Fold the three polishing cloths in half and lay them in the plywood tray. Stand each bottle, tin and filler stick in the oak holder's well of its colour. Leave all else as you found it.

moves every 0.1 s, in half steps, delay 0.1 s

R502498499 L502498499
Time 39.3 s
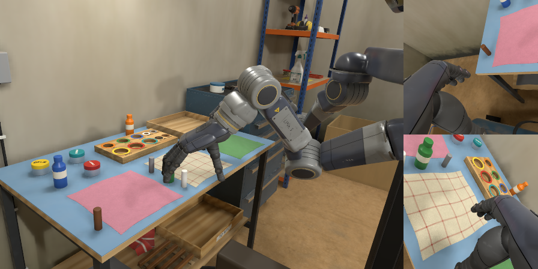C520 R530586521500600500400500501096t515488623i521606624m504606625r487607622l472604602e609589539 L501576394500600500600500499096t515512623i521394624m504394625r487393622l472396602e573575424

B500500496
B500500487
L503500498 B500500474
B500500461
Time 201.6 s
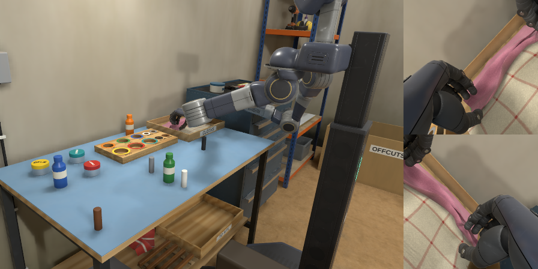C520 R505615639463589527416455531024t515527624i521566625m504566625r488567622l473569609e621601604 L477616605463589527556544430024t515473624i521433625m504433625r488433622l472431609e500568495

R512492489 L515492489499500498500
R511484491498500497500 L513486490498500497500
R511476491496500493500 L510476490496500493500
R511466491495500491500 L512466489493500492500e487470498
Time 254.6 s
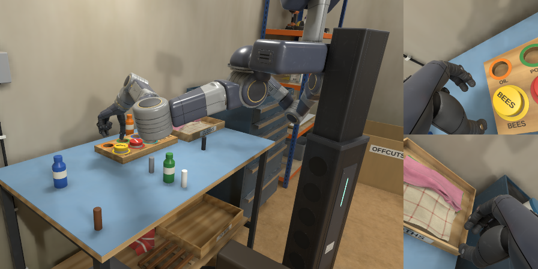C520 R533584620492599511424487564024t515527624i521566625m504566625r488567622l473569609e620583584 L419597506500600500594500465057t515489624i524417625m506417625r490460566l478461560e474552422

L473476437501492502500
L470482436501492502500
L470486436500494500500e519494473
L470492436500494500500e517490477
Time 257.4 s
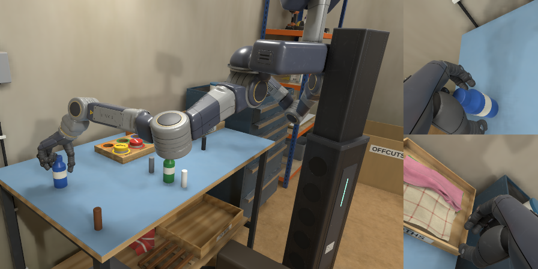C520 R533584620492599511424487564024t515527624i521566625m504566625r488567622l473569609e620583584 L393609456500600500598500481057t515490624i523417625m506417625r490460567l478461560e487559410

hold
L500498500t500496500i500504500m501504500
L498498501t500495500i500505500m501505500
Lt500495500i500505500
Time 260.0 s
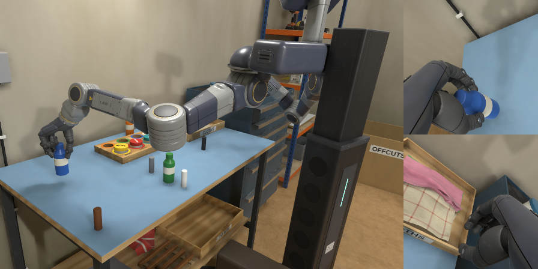C520 R533584620492599511424487564024t515527624i521566625m504566625r488567622l473569609e620583584 L392598462500600500598500480032t515478624i524431625m507431625r490459556l478459551e482553412

L507486549500506500500
L508492555500506500500
L510496561500506500500
L513496566500508500500
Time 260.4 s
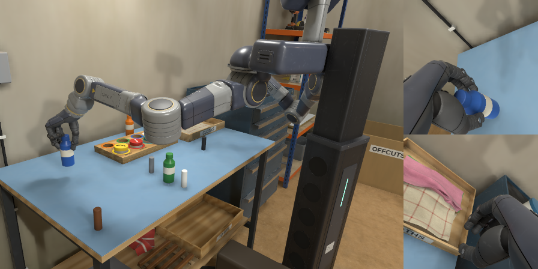C520 R533584620492599511424487564024t515527624i521566625m504566625r488567622l473569609e620583584 L394596473500600500597500476032t515478624i524431625m507431625r490457556l478459551e478552416

L514496568501508502500
L511496567501508502500e475494533
L510498566500506500500e474490535
L510496566500506500500
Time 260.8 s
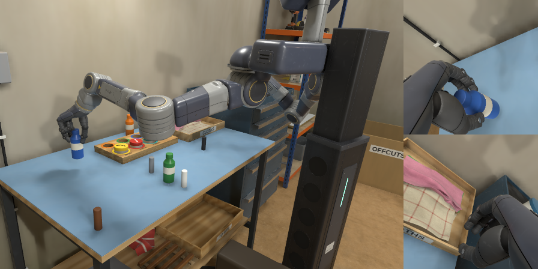C520 R533584620492599511424487564024t515527624i521566625m504566625r488567622l473569609e620583584 L396596489500600500595500470032t515478624i524431625m507431625r490457556l478459551e473551423

L511496567500508500500
L511496567500508500500
L513496566501506502500
L514496565501506502500
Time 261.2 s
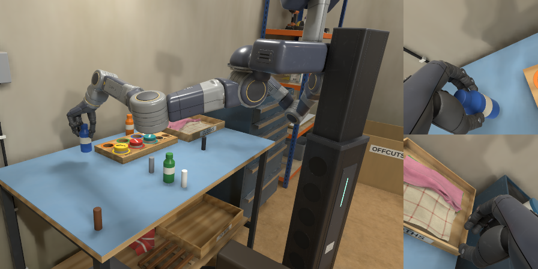C520 R533584620492599511424487564024t515527624i521566625m504566625r488567622l473569609e620583584 L398596504500600500594500465032t515478624i524431625m507431625r490457556l478459551e469551432

L519496565500508500500e482494540
L523496565500508500500e482488540
L525496564500508500500
L529496562500508500500
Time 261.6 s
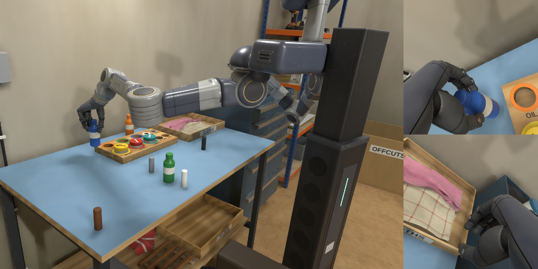C520 R533584620492599511424487564024t515527624i521566625m504566625r488567622l473569609e620583584 L402595518500600500591500460032t515478624i524431625m507431625r490457556l478459551e465549440

L534498559501508502500
L538498559501508502500
L540498558500508500500e492498534
L541498555500508500500e491494537
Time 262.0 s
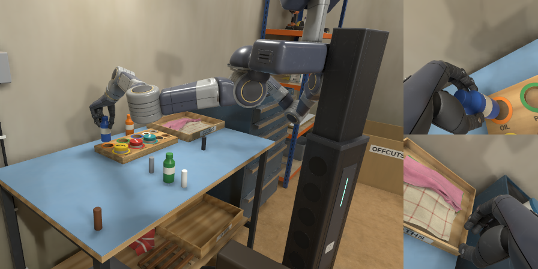C520 R533584620492599511424487564024t515527624i521566625m504566625r488567622l473569609e620583584 L409596532500600500589500454032t515478624i524431625m507431625r490457556l478459551e463550448

L541498555500508500500e493496536
L542498554500508500500e494500538
L542498554500508500500e495500540
L541498555500506500500e495496544
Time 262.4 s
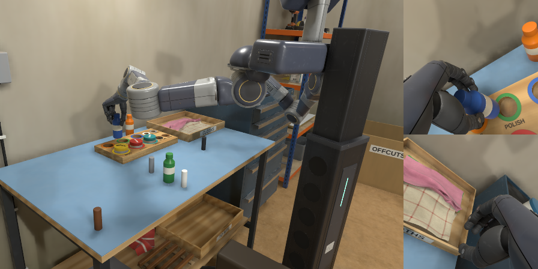C520 R534584620492599511424487564024t515527624i521566625m504566625r488567622l473569609e620583584 L418596544500600500586500449032t515478624i524431625m507431625r490457556l478459551e462549455

L540498553500506500500e497496543
L538498550502508499500e498498540
L534498543502506499500
L528498537500506500500
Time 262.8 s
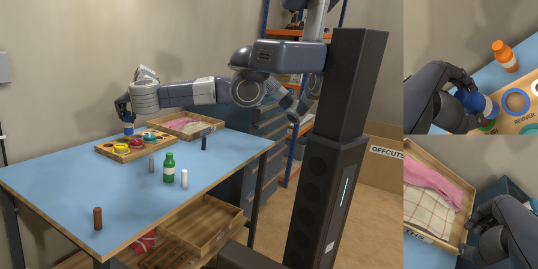C520 R534584620492599511424487564024t515527624i521566625m504566625r488567622l473569609e620583584 L426596556500600500583500444032t515478624i524431625m507431625r490457556l478459551e462548464

L521498529
L517502522501504502500
L515508514
L509512508
